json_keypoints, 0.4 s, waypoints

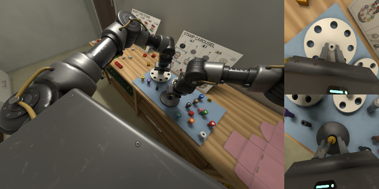R 514 61 78, 32 19 -93, 50 -87 0, 38. L 689 224 47, 34 14 -93, 38 -92 0, 21. Camera 111 39 597, 47 30 -83, 54 -84 0
{"right": {"points": [475.0, 39.1, 189.3, 499.3, 86.5, 77.9, 528.0, 36.5, 77.8]}, "left": {"points": [647.5, 206.9, 158.3, 696.8, 205.1, 47.0, 681.1, 243.3, 47.0]}}

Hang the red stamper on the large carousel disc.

{"right": {"points": [458.4, -9.6, 234.5, 479.1, 33.8, 120.4, 505.7, -20.8, 120.7]}, "left": {"points": [625.4, 186.7, 241.1, 673.6, 188.5, 130.0, 660.8, 219.3, 130.0]}}
